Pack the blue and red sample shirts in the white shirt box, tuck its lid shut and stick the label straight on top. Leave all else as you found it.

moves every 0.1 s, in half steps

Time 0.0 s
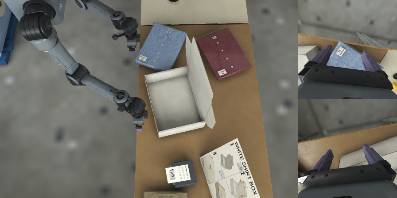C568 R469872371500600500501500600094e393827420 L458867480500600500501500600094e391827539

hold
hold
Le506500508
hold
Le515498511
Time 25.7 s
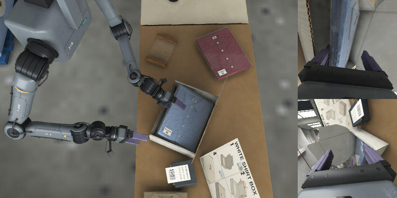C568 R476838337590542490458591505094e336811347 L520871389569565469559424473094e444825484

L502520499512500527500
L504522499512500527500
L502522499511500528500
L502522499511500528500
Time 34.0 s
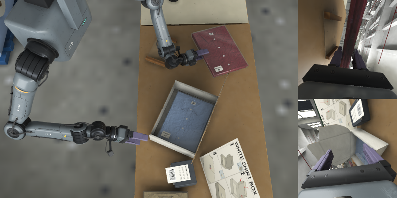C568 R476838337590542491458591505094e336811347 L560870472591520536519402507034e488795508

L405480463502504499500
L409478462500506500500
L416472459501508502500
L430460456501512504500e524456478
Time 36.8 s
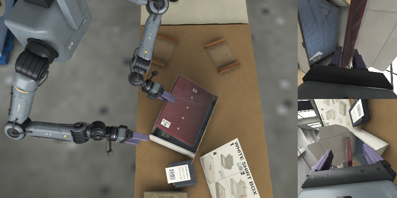C568 R476838337590542490458591505094e336811347 L512847389582544463541410482034e494780484

L518566491
L516560492
L513550495
L509538496
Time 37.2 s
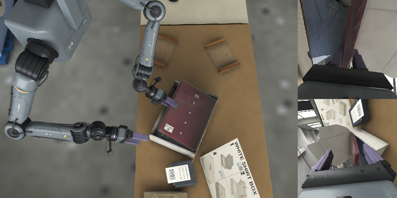C568 R476838337590542490458591505094e336811347 L516861387582544463540410482034e490784478

L507524497499500498500
L506514498500502500540
L504506499500502500540
L502502499499500498540
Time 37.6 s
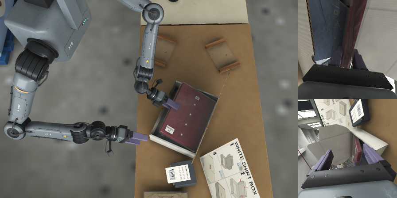C568 R476838337590542490458591505094e336811347 L517865387581545463541411481034e489786477

L502498499499500498540
L502498499499500498540
L500498500499500498540
L498500501499500498537
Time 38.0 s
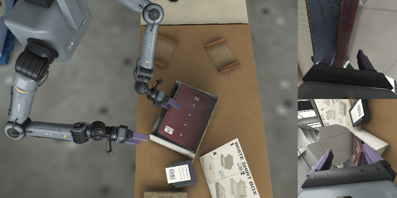C568 R476838337590542490458591505094e336811347 L517865386582544463540410482071e488786477

L500500500
hold
hold
hold
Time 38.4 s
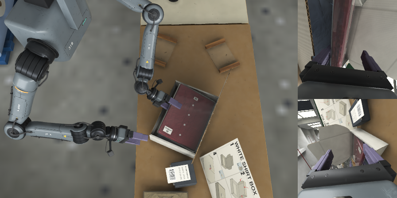C568 R476838337590542490458591505094e336811347 L517865386582544463540410482092e488786477

hold
L500500500501500502500
L499506498503500507500
L502516499508500514500
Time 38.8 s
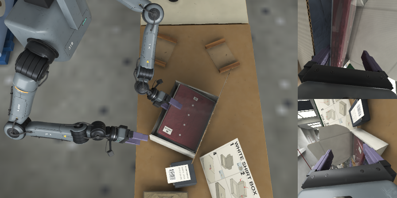C568 R476838337590542490458591505094e336811347 L517865386581546463542411481094e488786478

L504522499510500522500
L507524497512500525500
L507524497512500527500
L506522498511500528500
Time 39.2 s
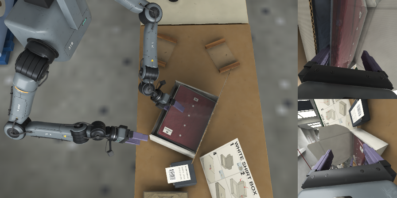C568 R476838337590542490458591505094e336811347 L518871386571563468557423473094e485794483

L504522499511500528500
L504522499513500529500
L504522499513500529500
L504522499512500527500
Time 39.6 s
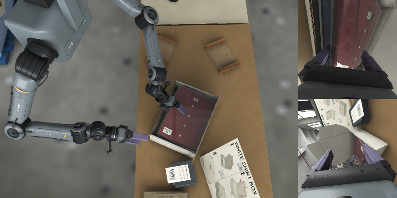C568 R476838337590542490458591505094e336811347 L519877386552582476574443466094e481800482

L502524499512500525500
L500522500512500525500
L496514501512500525500
L493508503512500525500
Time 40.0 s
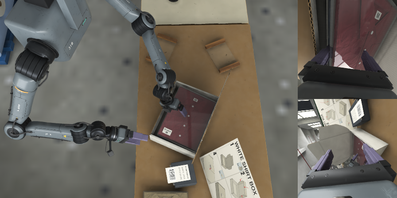C568 R476838337590542490458591505094e336811347 L518881386537591483583459462094e477800473

L491504504512500525500
L490502502512500525500
L493500503510500520500
L493502503508500514500
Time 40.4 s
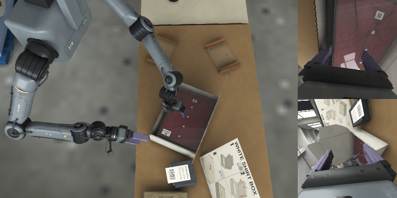C568 R476838337590542490458591505094e336811347 L516881387519598491589480459094e475795463

L495502504505500509500
L498500501
hold
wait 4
L503500501
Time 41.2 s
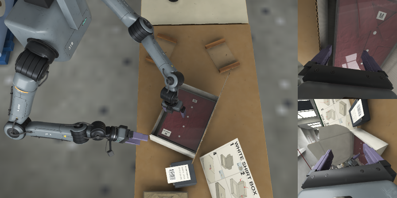C568 R476838337590542490458591505094e336811347 L516882387516598493589483459094e474792459

hold
hold
hold
R519498482501500504500 L494474502
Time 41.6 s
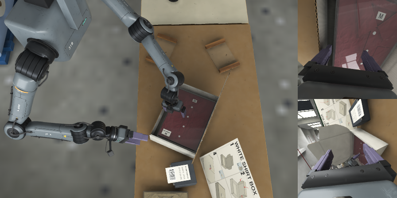C568 R476838337590543491458590505094e336811347 L516881387516598493589483459094e474792459

R542494463503498507500 L491448504
R564490448505496509500 L493426503
R573488438505496509500e589500451 L493414503497500499500
R577488439506496511500e599496456 L499418496494502496500
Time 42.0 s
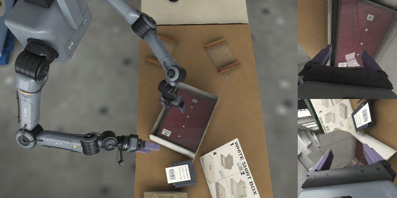C568 R490836325587548494452587507094e351811337 L514864388517598491589480459094e478793464

R581490444508494510500 L511432489493504492500
R584488445507494508500 L527448475486506486500
R585486447505494509500 L543460467482510481500
R587488454507494508500 L551466466480510475500
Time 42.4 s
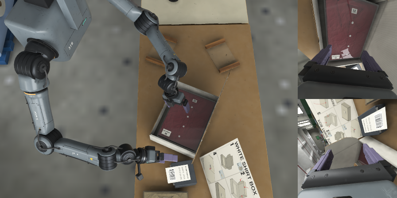C568 R509834313584554501446584509094e375807329 L521853382528594479583465457094e481792469

R590488455507492506500 L559464465477510472500
R593488456507492506500 L562456472476508471500
R592488461506492504500 L565444480478506470500
R579488470505492502500 L567436492482504468500
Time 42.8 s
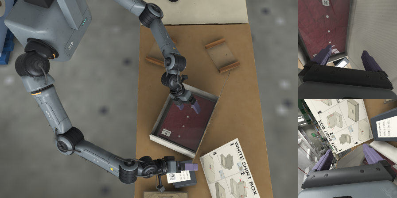C568 R530831304582556510443581510094e401798327 L535842376546580463570441460094e486790478

R558492478503494503500 L567428502483500466500
R530498489 L564422516484496468500
R507500497 L563418530484494470500
L559416542487492471500
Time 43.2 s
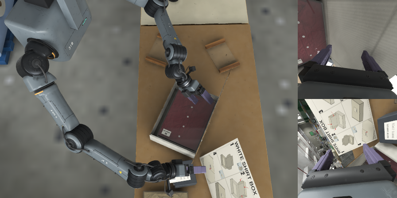C568 R535831302581557512441581510094e413790327 L549825381565562457555422470094e492785489

L555414550489490470500e527460560
L551416560492488473500
L544422565493486477500
L533436558495488481500
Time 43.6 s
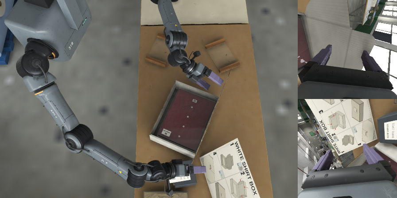C568 R535831302581557512442581510094e413790327 L560807394580545460541411480094e497777502

L525450544494490485500
L514472525497494493500
L505492507
hold
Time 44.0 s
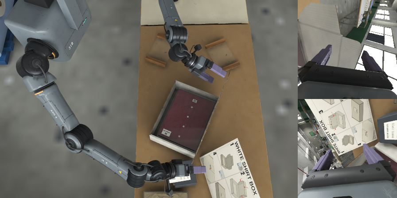C568 R535831302581557512442581510094e413791327 L562802399583541462537409483094e498774507

hold
L512504493
L527510488
L542514480
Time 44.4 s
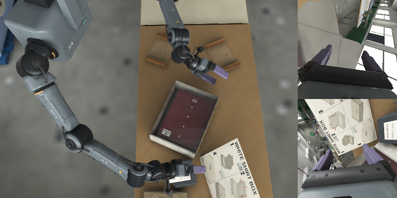C568 R535831302581557512442581510094e413791327 L566803397583541462537409483094e498774505

L547516478
L538518481
L525518488499502496500
L511512496496502489500
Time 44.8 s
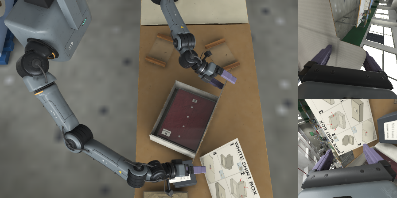C568 R535830302581557512442581510094e413791327 L574806393584538461535408484094e498773499

L498508501493500481500
L491510505490500478500
L488510507489500476500
L484514508491500476500e503488492
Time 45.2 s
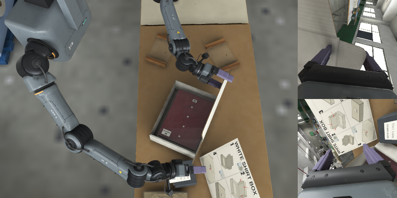C568 R535831302581557512442581510094e413790327 L572806393589519459518402492094e499772500

L478518510492500478500e500494489
L470526516495500487500e499504496
L458538520e498506507
L452556525504500505500
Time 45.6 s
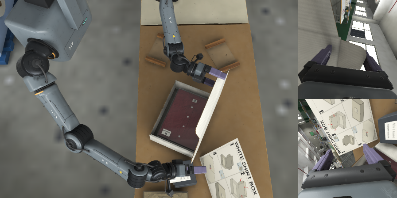C568 R536830302581557512442581510094e413790327 L567806396590509458508400497094e499770499

L450570525508500510500
L453566522508500514500
L462560519509500518500
L471562515511500524500
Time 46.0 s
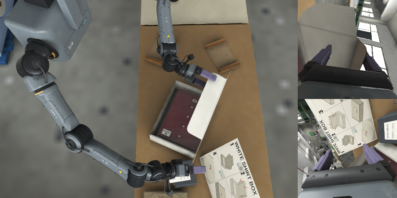C568 R535831302581557512442581510094e413791327 L558819400589519459517402492094e498774503

L480568510512500527500
L497564503512500527500
L509558496512500525500
L515544494509500518500
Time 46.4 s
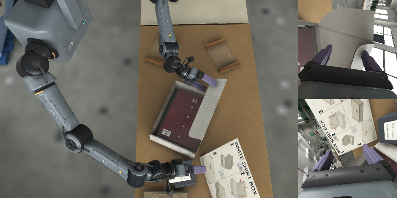C568 R535831302581557512442581510094e413791327 L558831400584539461535408484094e496781506

L508534499507500512500
L484518515504502511500e498502518
L458504531502506510500
L449494551500508506500
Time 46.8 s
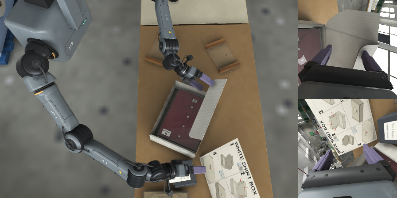C568 R535831302581557512442581510094e413790327 L552833404580544459540410481094e495781510

L450494566500512506500
L480498576502514510500
L512504581500516511500
L536506578500520511500e486466580
